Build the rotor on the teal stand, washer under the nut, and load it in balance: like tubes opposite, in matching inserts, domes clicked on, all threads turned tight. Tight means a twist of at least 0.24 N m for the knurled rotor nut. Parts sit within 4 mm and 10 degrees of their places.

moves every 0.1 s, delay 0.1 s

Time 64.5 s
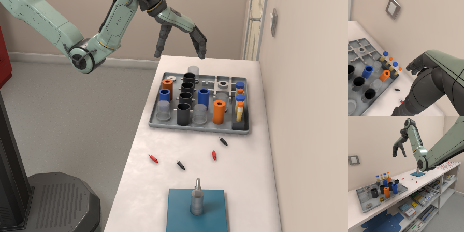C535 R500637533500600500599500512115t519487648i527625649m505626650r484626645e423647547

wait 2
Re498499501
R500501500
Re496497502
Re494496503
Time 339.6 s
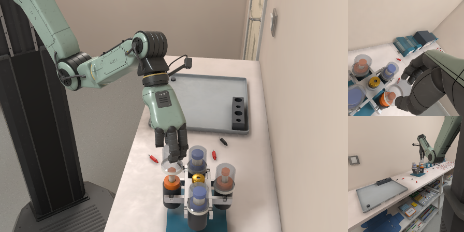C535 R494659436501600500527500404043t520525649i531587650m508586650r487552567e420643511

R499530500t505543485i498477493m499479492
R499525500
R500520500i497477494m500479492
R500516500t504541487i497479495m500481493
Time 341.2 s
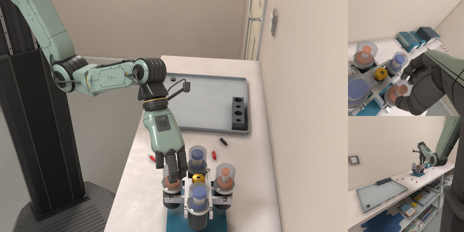C535 R494674436502600499527498404042t520524648i532585649m507585648r487552567e416646514

Rt506551480i496475493m500477492
Rt507556476i495472491m500474490
hold
hold
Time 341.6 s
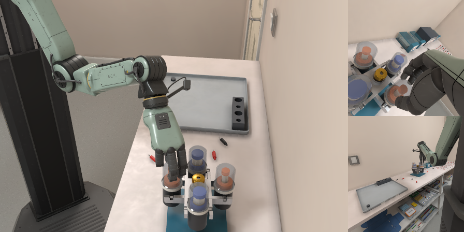C535 R494672436502600499527499404042t520524649i532586650m507586649r487552567e416646514

R500502500t504543485i498478494m500480493
R500504500t501516497i499492499m500493498
Rt500499500i500501500m500500501
Rm500501500
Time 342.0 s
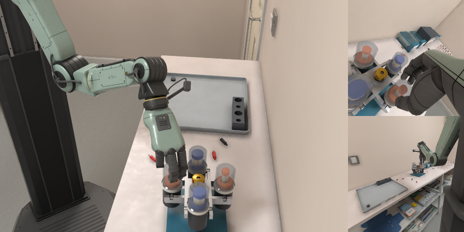C535 R494673436502600499527499404044t519523649i532586650m508586649r487552567e416646514

Ri500501500
Rt500501500i500501500m500501500
Rt500499500i500503500m500503500
Rt500495499i499507500m500508500r500498503
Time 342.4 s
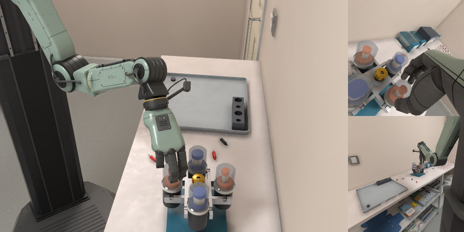C535 R494673436502600499527499404048t520521649i531588650m508587649r487552567e416646514

Rt500492499i499509500m500510500r500497507
R499498500t500492500i500510500m500511500r500497508
R499489501t500492500i500510500m500511500r500498507
R497479503t500492500i500511500m500511500r500500505
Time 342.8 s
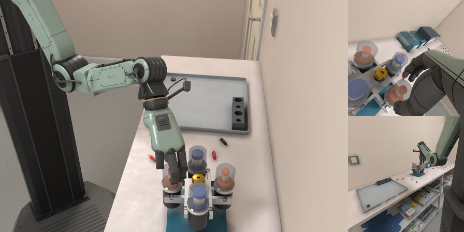C535 R494673436502600499527499404068t519513648i531599650m508600649r487549575e416645514

R492469508t500491500i500511500m500511500r500500504
R485463514t500490500i500511500m500511500
R479465519t500490500i500511500m500511500
R476471522t500489500i500510500m500510500
